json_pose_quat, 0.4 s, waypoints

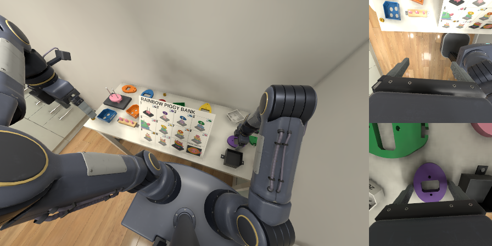R 460 -168 21, 0 -1 -100, -98 -20 0, 93. L 150 470 411, 0 0 -100, 0 -100 0, 110. Base. Camera 36 26 750, 49 20 -85, 37 -93 0
{"right": {"position": [0.460, -0.168, 0.021], "rotation": [0.003, 0.774, -0.633, 0.002], "gripper": 0.093}, "left": {"position": [0.150, 0.470, 0.411], "rotation": [0.001, 1.000, 0.000, -0.001], "gripper": 0.110}, "base": [0.000, 0.000, 0.000]}

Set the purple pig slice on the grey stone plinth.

{"right": {"position": [0.460, -0.169, 0.022], "rotation": [0.003, 0.773, -0.634, 0.002], "gripper": 0.053}, "left": {"rotation": [0.000, 1.000, 0.000, 0.000]}}
